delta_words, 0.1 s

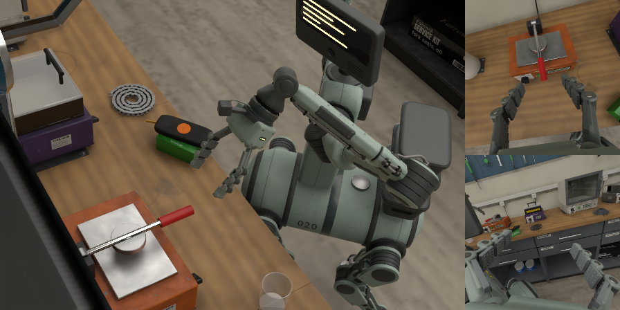R 294 1013 1740, -86 14 -50, -41 42 81, 116. L 56 1003 907, -52 78 -33, -53 0 85, 79. Camera 1237, 7 72 69, 99 -10 0

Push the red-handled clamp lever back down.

R right 0 L right 7 up 8 away 4 tipaway 0 open 11
